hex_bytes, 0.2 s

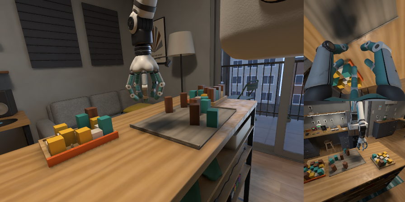R -29 99 538, -1 100 1, -58 0 -82, 61, tips 0 -39 147, 37 -12 146, 22 31 146, -23 31 147, -37 -12 146. Base. Camera 257, -2 22 98, 100 8 0

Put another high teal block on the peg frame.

A3261580480D8008AD9C6800800800800800800800800800800800800800800800800800800
